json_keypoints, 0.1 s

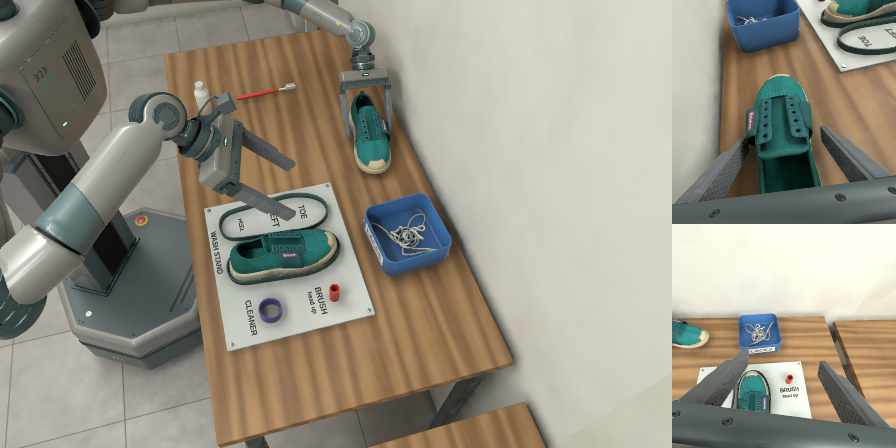R 690 -181 363, 67 21 -71, 30 -95 0, 104. L 753 317 36, 27 -61 -74, -91 -41 0, 108. Base. Camera 919 -734 1114, -13 55 -83, 97 25 1
{"right": {"points": [609.5, -206.0, 448.5, 672.0, -122.2, 363.1, 708.6, -240.2, 363.5]}, "left": {"points": [720.6, 390.6, 125.0, 694.9, 291.1, 35.8, 811.7, 343.2, 35.8]}, "base": [0.0, 0.0, 0.000]}

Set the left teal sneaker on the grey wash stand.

{"left": {"points": [720.3, 390.0, 125.7, 695.8, 291.1, 36.5, 810.3, 342.2, 36.6]}}
